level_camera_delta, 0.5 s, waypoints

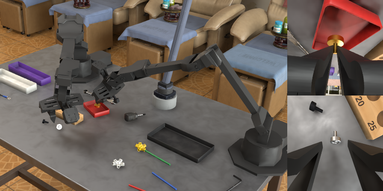R -276 821 1315, -18 94 28, 87 1 49, 37. L -151 825 1470, -51 77 38, -61 0 -79, 5. Camera 869, 2 47 88, 100 -4 0

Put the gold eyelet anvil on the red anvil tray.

R498531502501505499500 L496513497501500501496
